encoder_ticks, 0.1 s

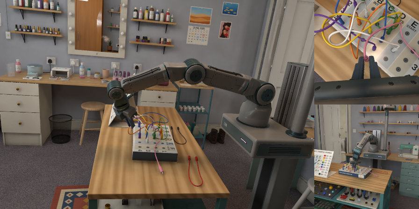R joints -6 72 -13 43 -8 89 141, 672 -51 927, -38 -34 -86, -66 76 -1, 11. Torso joints 589. Base. Camera 774 1093 1393, -18 -94 -29, -98 16 9
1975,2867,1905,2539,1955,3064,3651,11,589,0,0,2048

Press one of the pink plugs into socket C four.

1983,2850,1896,2590,1953,3046,3653,0,589,0,0,2048
